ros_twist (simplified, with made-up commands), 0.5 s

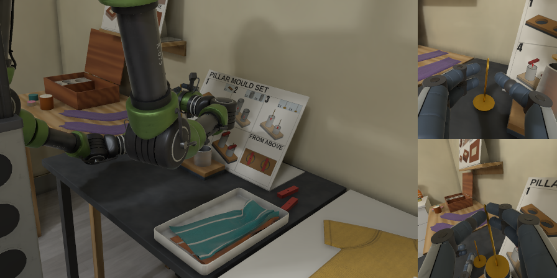R 531 168 1045, 51 86 1, 86 -51 -4, 1, tips 0 -10 146, 12 7 147, -12 9 147. L 493 271 888, 92 38 0, 38 -92 0, 20, tips 0 19 145, 12 -18 147, -12 -18 147. Base. Camera -279 -756 1394, 66 65 -39, 71 -70 5

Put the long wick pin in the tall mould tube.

right_twist: {linear: {x: -0.005, y: -0.002, z: -0.033}, angular: {x: -0.01, y: 0.00, z: 0.00}}
right_gripper: {position: 0.000}
right_thumb: {thumb_x: 0.000, thumb_y: 0.000, thumb_z: 0.000}
right_index: {index_x: 0.000, index_y: 0.000, index_z: 0.000}
right_middle: {middle_x: 0.000, middle_y: 0.000, middle_z: 0.000}
left_twist: {linear: {x: 0.000, y: 0.000, z: 0.000}, angular: {x: 0.00, y: 0.00, z: 0.00}}
left_gripper: {position: 0.020}
left_thumb: {thumb_x: 0.000, thumb_y: 0.000, thumb_z: 0.000}
left_index: {index_x: 0.000, index_y: 0.000, index_z: 0.000}
left_middle: {middle_x: 0.000, middle_y: 0.000, middle_z: 0.000}
cmd_vel: {linear: {x: 0.000, y: 0.000}, angular: {z: 0.000}}
